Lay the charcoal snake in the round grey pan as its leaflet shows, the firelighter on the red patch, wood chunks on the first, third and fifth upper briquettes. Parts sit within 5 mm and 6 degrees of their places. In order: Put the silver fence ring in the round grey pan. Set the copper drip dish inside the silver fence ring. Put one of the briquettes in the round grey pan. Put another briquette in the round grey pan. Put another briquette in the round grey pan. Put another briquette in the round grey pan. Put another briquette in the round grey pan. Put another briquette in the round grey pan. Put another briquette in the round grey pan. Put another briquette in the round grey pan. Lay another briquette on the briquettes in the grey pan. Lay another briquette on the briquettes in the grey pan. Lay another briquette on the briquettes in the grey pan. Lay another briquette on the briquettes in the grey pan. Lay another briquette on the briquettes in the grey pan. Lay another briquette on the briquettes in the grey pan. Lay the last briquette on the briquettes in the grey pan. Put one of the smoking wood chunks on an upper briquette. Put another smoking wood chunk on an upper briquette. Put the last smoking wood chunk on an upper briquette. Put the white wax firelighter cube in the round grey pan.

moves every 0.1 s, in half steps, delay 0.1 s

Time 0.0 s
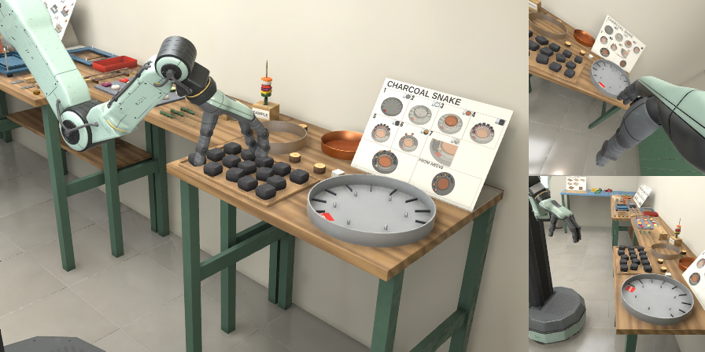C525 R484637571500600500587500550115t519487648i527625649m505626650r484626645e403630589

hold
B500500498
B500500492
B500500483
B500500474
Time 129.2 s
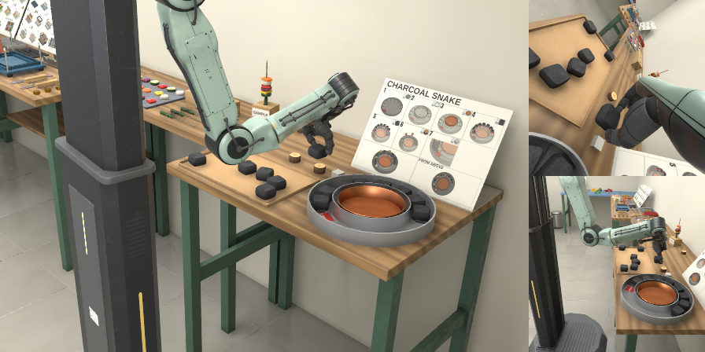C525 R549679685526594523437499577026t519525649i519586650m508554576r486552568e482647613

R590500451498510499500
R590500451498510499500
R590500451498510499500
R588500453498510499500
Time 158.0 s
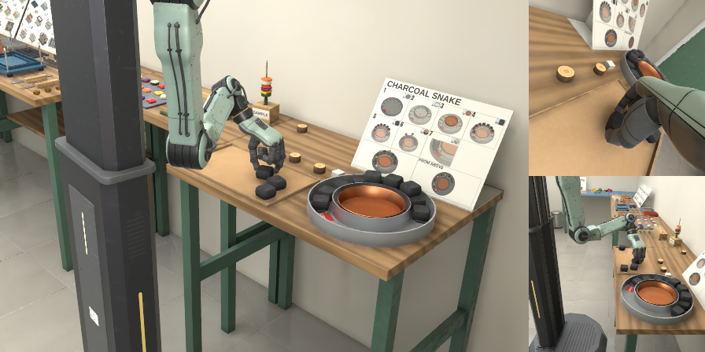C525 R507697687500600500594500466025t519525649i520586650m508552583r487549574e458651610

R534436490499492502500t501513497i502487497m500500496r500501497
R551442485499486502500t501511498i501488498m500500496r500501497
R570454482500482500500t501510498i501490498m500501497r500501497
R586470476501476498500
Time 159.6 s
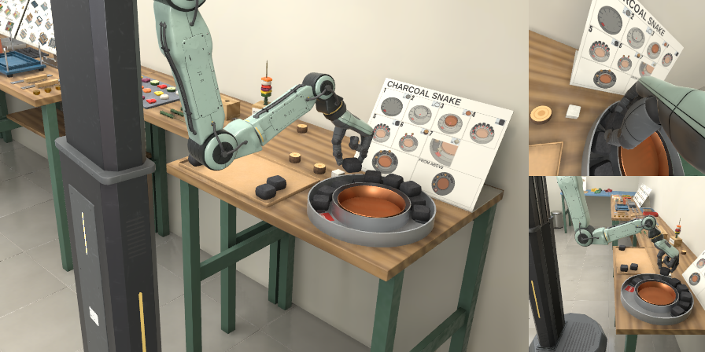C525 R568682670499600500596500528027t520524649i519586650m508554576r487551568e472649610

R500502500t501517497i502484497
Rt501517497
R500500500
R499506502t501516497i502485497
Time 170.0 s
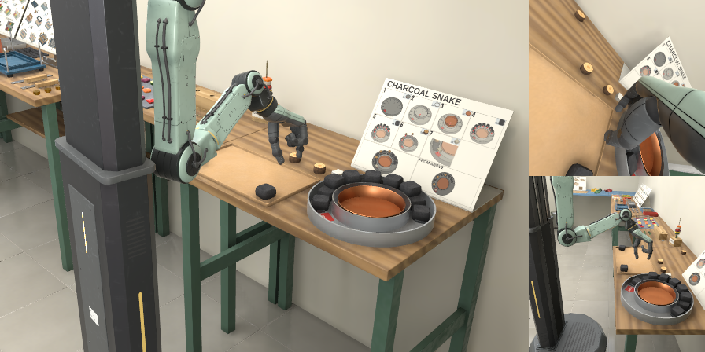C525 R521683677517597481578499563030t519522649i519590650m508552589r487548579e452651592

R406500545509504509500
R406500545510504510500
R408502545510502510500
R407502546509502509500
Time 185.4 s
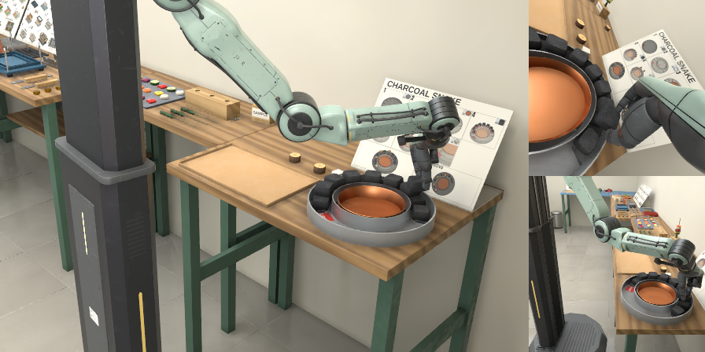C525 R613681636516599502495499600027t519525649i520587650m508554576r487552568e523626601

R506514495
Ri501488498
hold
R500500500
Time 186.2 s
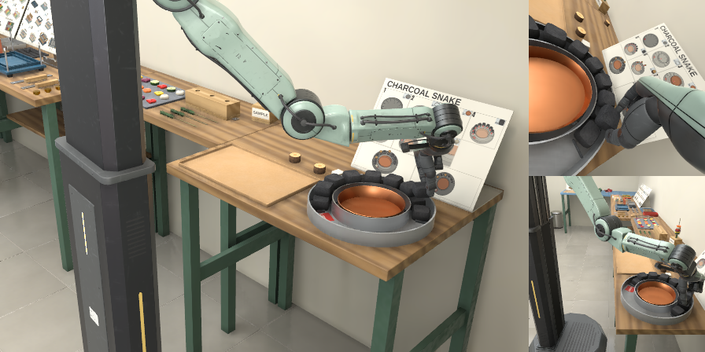C525 R615685635517598501496499600027t519525649i519587650m508554576r487552568e525624601

R500530500
R500524500t501511498i502489498
R500516500498500499500
R500508500
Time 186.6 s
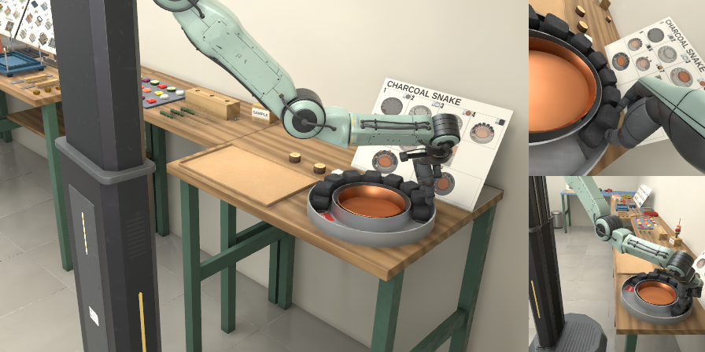C525 R615691635517598501497500600027t519525649i520587650m508554576r487552568e526623601

Rt501512498i501488498
Rt501513498
hold
Rt501512498i502489498
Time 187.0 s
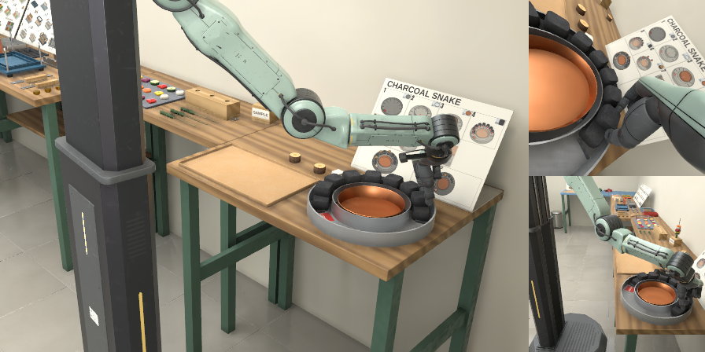C525 R615691635518598500497500600026t519525649i519587650m508554576r487552568e526623601

Rt501505499i501495499
Rt500499500i500500501
Ri500501500
Rt500499500
Rt500499500i500501499
Rt500498500i500502500
Rt500498500
Rt500499500
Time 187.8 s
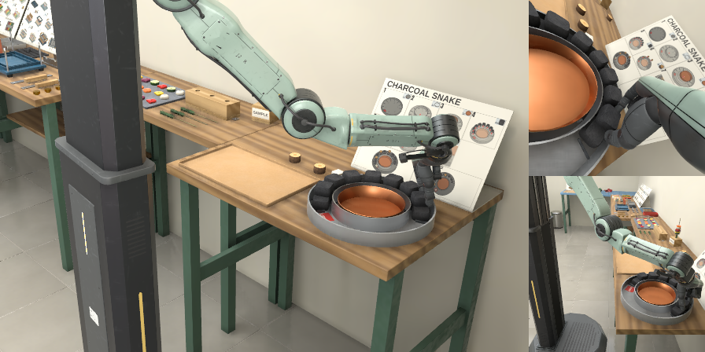C525 R615691635518598500497500600031t519522649i519590650m508554576r487552568e526623601

R500488500i500501500
R499470502
R493454507m500499505r500498504
R481442516500502503500i500499500m500498509r500499506
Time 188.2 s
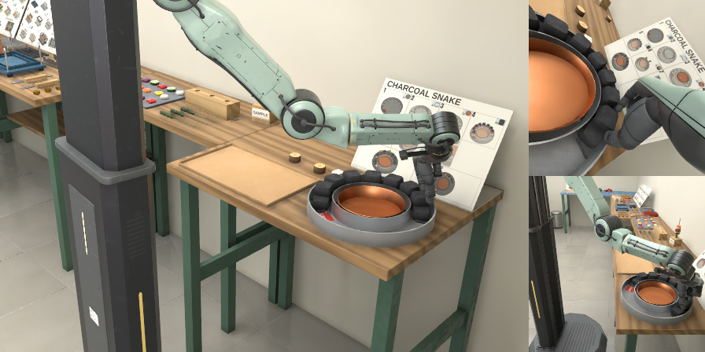C525 R615687635518598500497500600032t519522649i519591650m508554576r487552568e524625601

R467444533t500501500m500498509r500499506
R452452549500504503500m500500507r500499506
R437468563499506504500m500500505r500498505
R427482573500508507500r500498505
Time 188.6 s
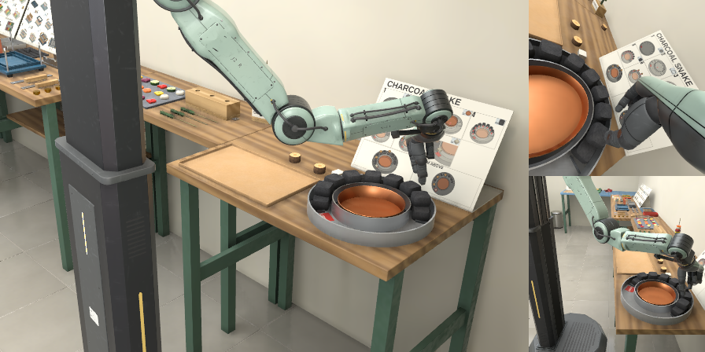C525 R606675643516599500500500600030t519522649i519590650m508552586r487550576e516631605

R422492577501510508500m500500502
R422498577501510508500
R425500576501508508500
R425500576501510508500
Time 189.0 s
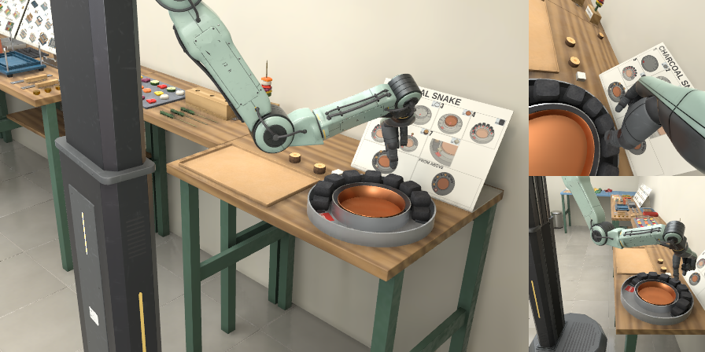C525 R589674660511599499507500600030t519522649i519590650m508552589r487548579e503639611

R425500576503510507500
R423500575503510507500
R423500575501510508500
R424500574501510506500
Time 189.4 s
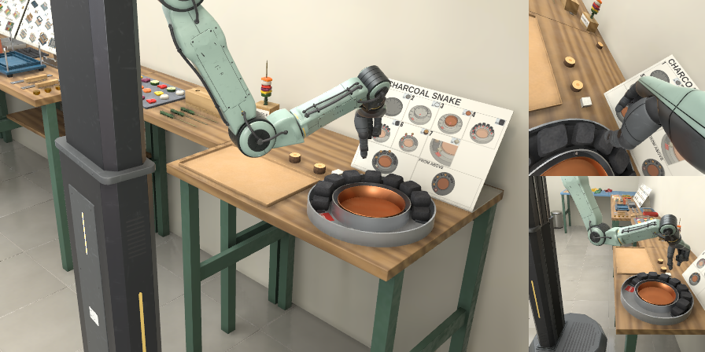C525 R572674677506600499515500599030t519522649i519590650m508552589r487548580e493643615

R426500572501508506500
R427502570503508507500
R437504563504506505500
R448510551502504504500
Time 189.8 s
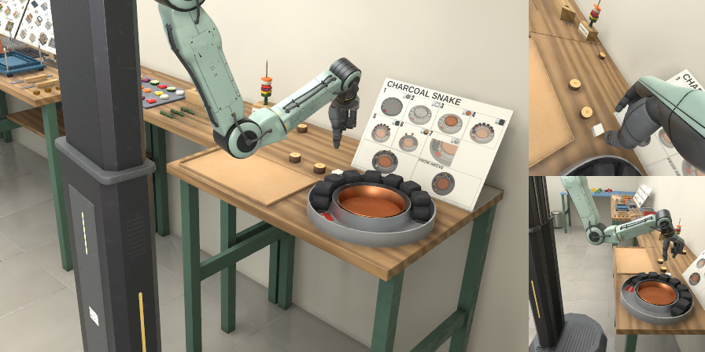C525 R557674692502600499521501598030t519522649i519590650m508552589r487548580e486645618

R465512534
R480516518
R490514507
hold
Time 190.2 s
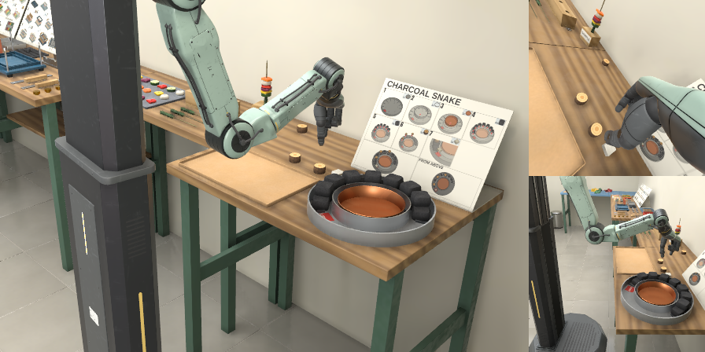C525 R549677700500600499523501597030t519522649i519590650m508552589r487548580e482646619

hold
hold
R500506500e500506500
R500520500e500520500
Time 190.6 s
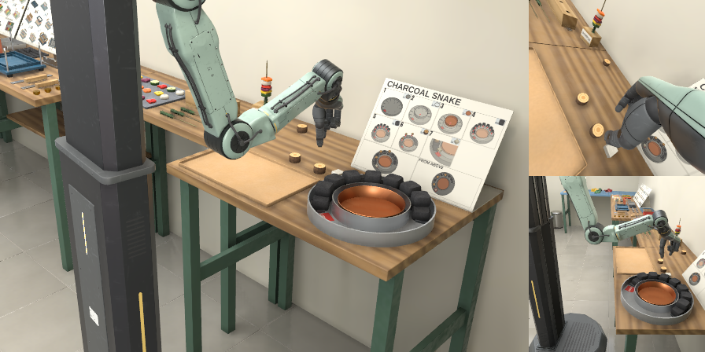C525 R548678700500600500523500597030t519522649i519590650m508552589r487548580e482646619

R500538500e500534500
R502548501e498542499
R502550501e498542499
R500542500e498540499
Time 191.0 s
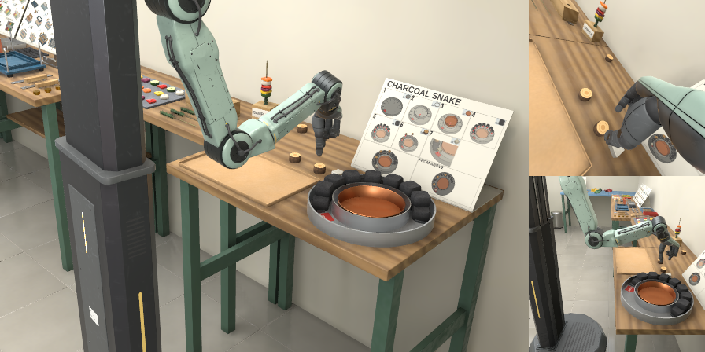C525 R548688700500600500523500597030t519522649i519590650m508552589r487548580e481655619

R500532500e500538500
R500518500e503532502
R500504500
hold
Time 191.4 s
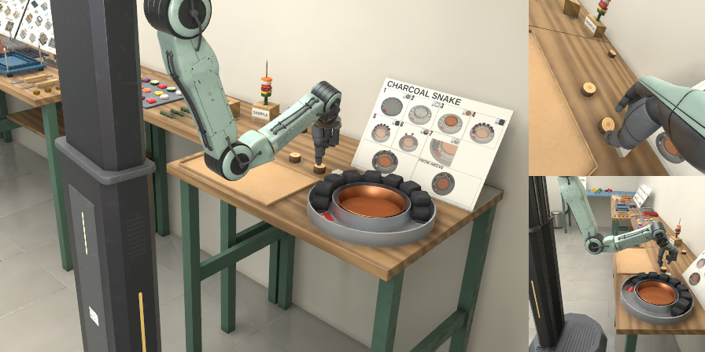C525 R548692700500600500523500597030t519522649i519590650m508552589r487548580e482661619

hold
hold
R500504500
R498516499t500498500i500502500
R498528499
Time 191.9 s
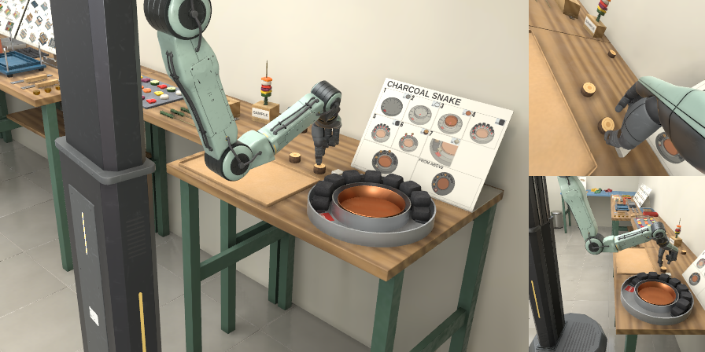C525 R548693700500600500523500597030t519522649i519590650m508552589r487548580e482661619

R498534499
R498532499
R500526500
R500516500
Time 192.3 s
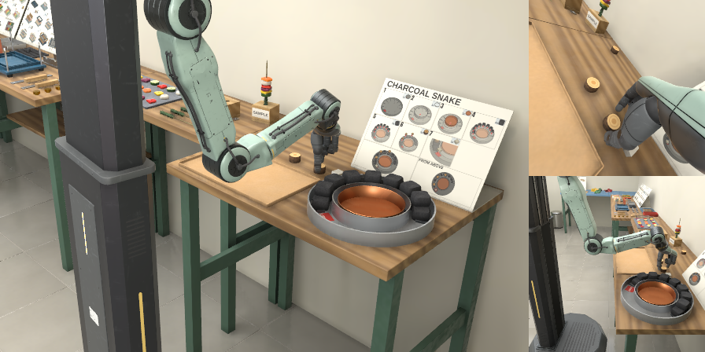C525 R548699700500600500523500597032t519521649i519592650m508552589r487548580e480662618

R501508498
hold
R500500500
hold
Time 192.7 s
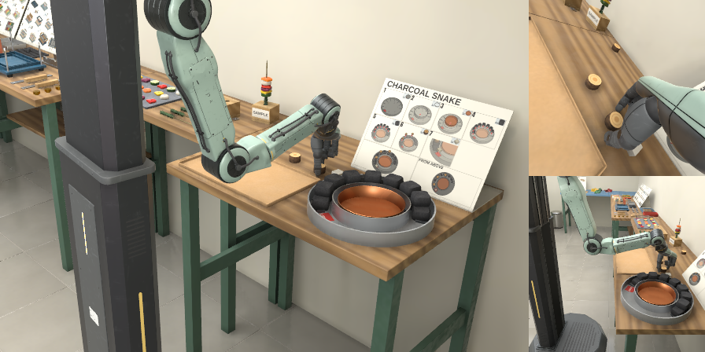C525 R548702700500600500523500597032t519521649i519592650m508552589r487548580e480662617

Rt500502500i500497500
Rt500506500i500494500
Rt500509500i500491500
Rt500505500i500494500
Rt500503500i500494500
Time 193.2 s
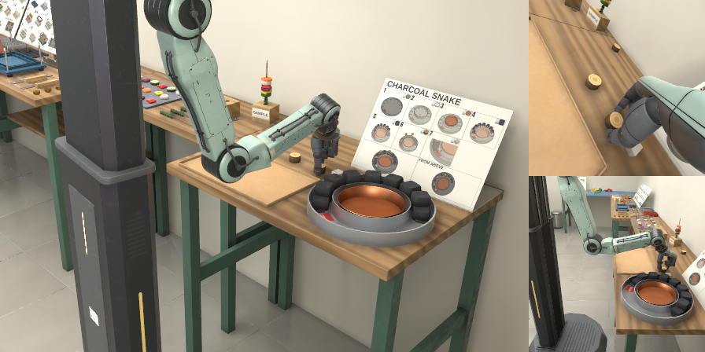C525 R548702700500600500523500597021t519528649i520584650m508552589r487548580e480662617

Rt500503500
hold
Ri501494499
Rt501511498i502486497m500500497r500501497
Rt502517496i503481495m500500496r500500496
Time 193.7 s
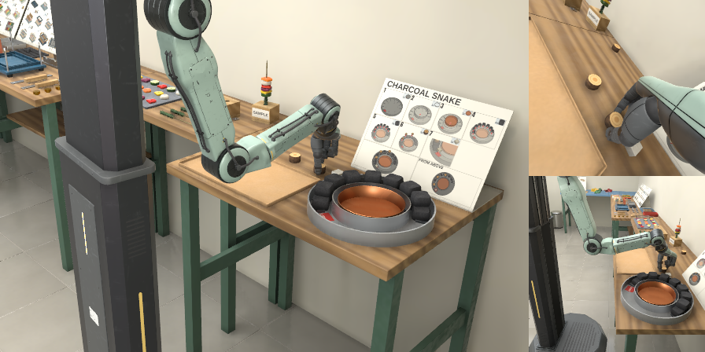C525 R548702700500600500523500597019t519529649i520582651m508552589r487548580e480662617

R500498500t501514496i502486496
R498486499t501513497i502487497m500500496r500500497
R500468497t501510498i501490498m500500496r500500497
R500448493t501509498i501491498m500500496r500500497
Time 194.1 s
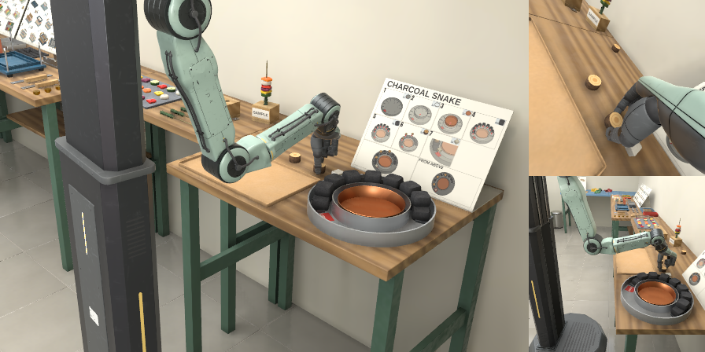C525 R548699700500600500523500597018t519529648i520579650m508553584r487549575e480662618

R499434487t501509499i501491498m500500496r500501497
R499426474t501507499i501492498m500500496r500501497
R499424460i501493498r500501497
R499434443t501506499i501494499m500501499r500501498
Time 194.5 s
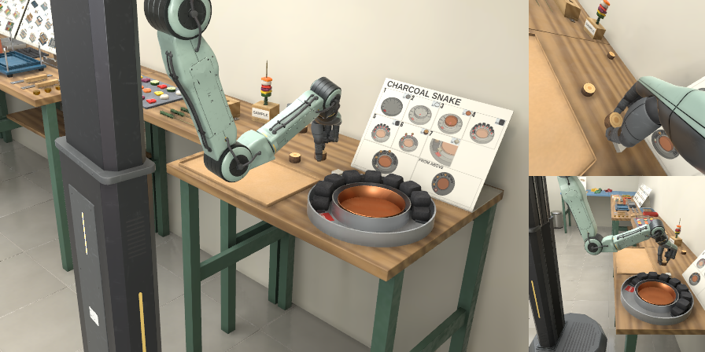C525 R548685695501600500523500597018t519529649i520580650m508553579r487549571e482661617

R499448430499498502500t500505499i500495499m500501501r500501500
R498468417499496502500i501494499m500500502r500500501
R496484406499496502500i501494499r500500502
R495494400m500500502
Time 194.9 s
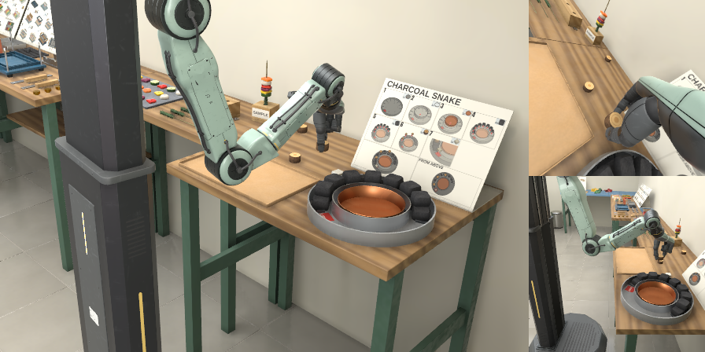C525 R547675679501600501522499598019t519529649i520580650m508553579r487550570e480663611

R497498399499496502500
R498504404r500500501
R497510412i501495499m500500501
R498514424496498502500
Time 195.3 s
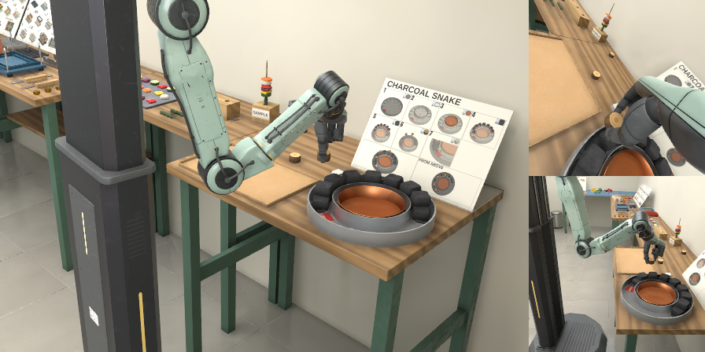C525 R547674660501600501520498598019t519529649i520580650m508553581r487550572e477664605

R497520443i500495499m500500501r500499501
R499522464499498502500m500500501
R500520483
R501512496r500500501
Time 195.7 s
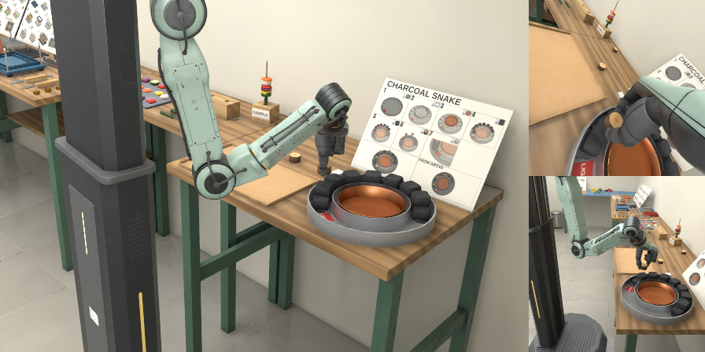C525 R546678647500600501519499598019t519529649i520580650m509553582r487549573e473665602

Rt501504499
R500500500498500499500m500500501
hold
R500502500t501507499i501494499r500500499
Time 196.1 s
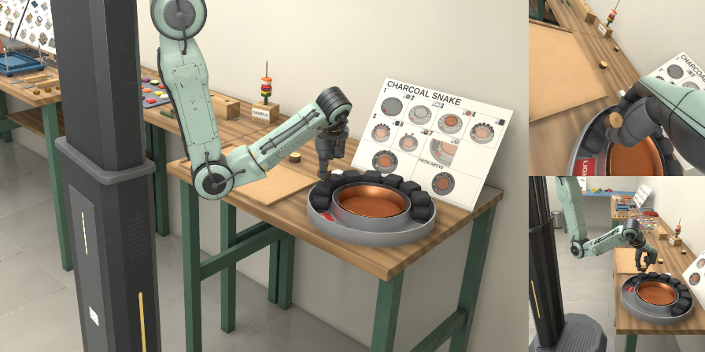C525 R546680647500600500518500598019t520528649i520580650m509553582r487549574e472665601

R500516500t501508499i501493498m500500498r500501498
R500528500t500509499i501492498m500500497r500501497
R500528500t500507499m500500496r500501497
R500522500t500508499
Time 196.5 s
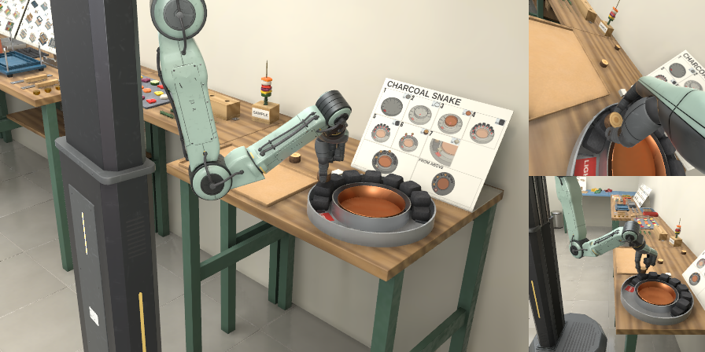C525 R546683647500600500518500598019t520529649i520580650m509553581r487550572e471665601

Rt501507499i501493499
hold
Rt501506499i501494499
R500500500t500505499i500495499m499500501r500500501
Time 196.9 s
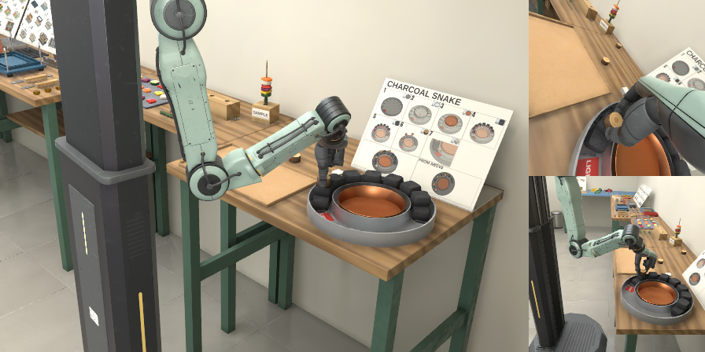C525 R546686647500600500518500598019t520529649i520580651m509553578r487551570e470666601

Rt500503499i500496499m500500501
Rt500501500i500499500
Rt501500500i500501500m501500499r500500499
Rt500499500m500500499r500500499
Ri500501500
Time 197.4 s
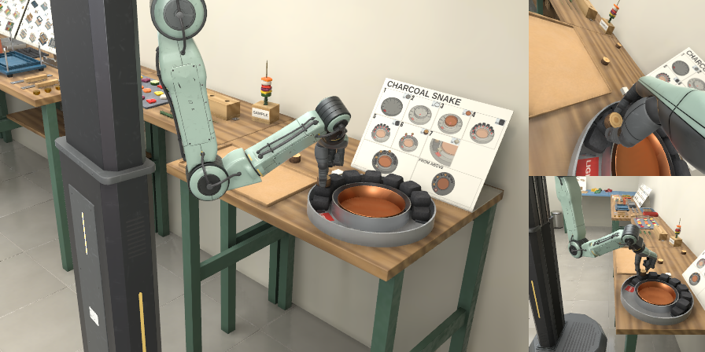C525 R546686647500600500518500598020t520528649i520581651m509553579r487551570e470666601

Rt500499500i500501500
Rt500497500i500503500
Rt500494500i499507500m500500503r500499503
Ri500508499m500500507r500499506
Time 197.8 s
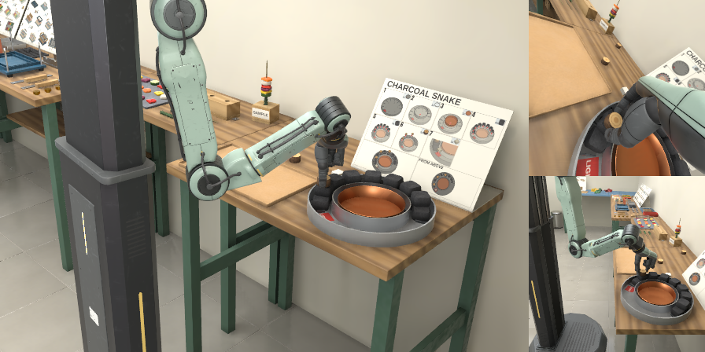C525 R546686647500600500518500598025t520524649i520585651m509553579r487550570e470666601

Rt500497500i500505499m499500507r500499507
Rt499500500m499500507r500499506
Rt500501500m500500505r500499504
R500498500m500500503
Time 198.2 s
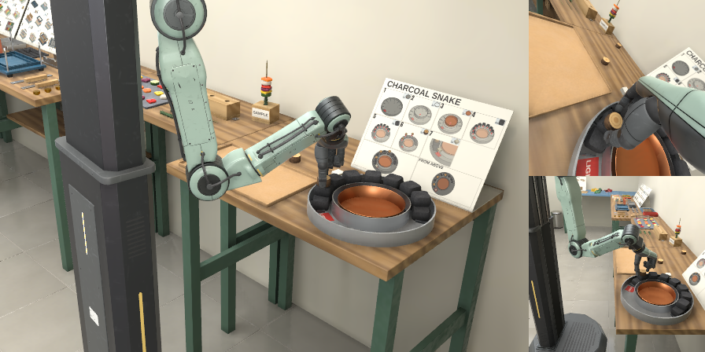C525 R546686647500600500518500598030t519522649i520590650m508552587r487549578e470666601

R500484500m500500502
R499470502
R497468515500502500500
R492472531500504500500
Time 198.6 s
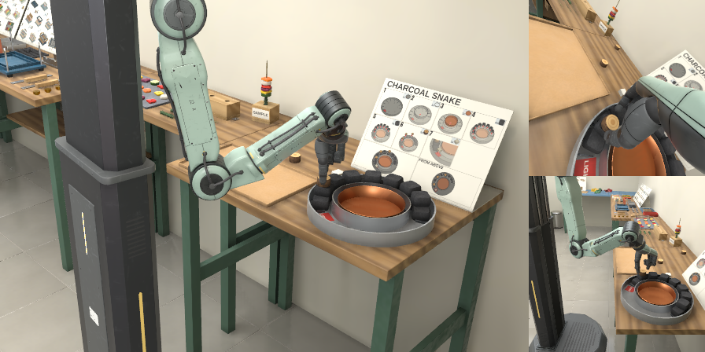C525 R546681647500600500519500598030t520522649i520590650m508552589r487548579e471665601

R487478555500506500500
R482484576500510500500
R478492592500514500500
R476498601500516500500
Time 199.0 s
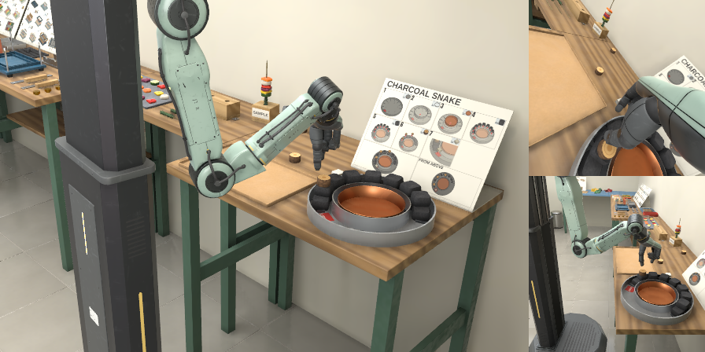C525 R543677661500600499525501597030t520522649i520590650m508552590r487548579e472665604

R477500604501518498500
R477500604503518500500
R475504603503518500500
R475506603503520500500
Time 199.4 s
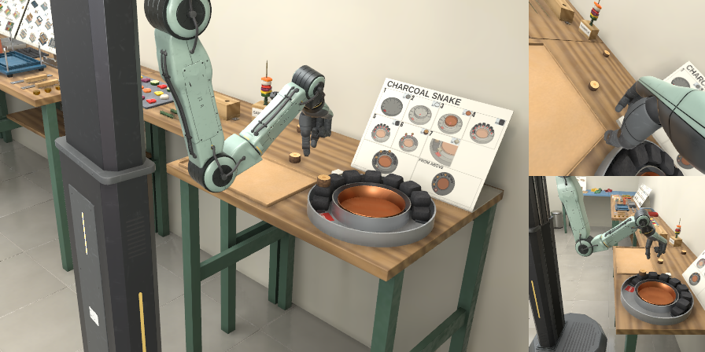C525 R538677684500600499538501593030t520523649i520590650m508552590r487548579e472665610

R475512603503520500500
R476518601503518500500
R478526595501514498500
R479536586501512498500
